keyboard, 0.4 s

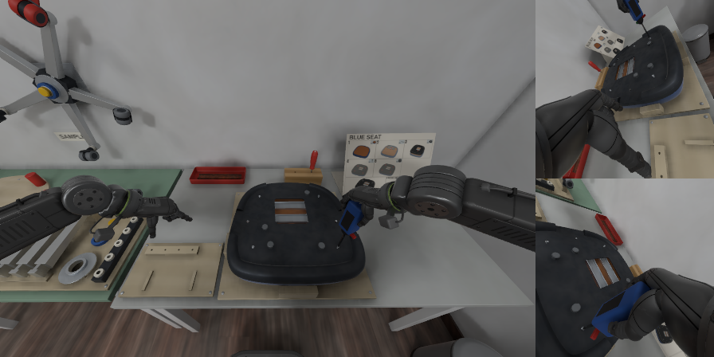R 226 392 288, 0 100 0, -45 0 89, 36, tips 12 12 104, 17 61 105, 3 61 105, -10 62 102, -23 57 92. L -267 434 281, 0 100 0, -85 0 -53, 60, tips 13 10 103, 13 -88 104, 5 -37 63, -9 -34 56, -18 -33 50. Base. Head 0 42. Camera 1443, 0 67 74, 100 0 0

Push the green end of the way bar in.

R> x15
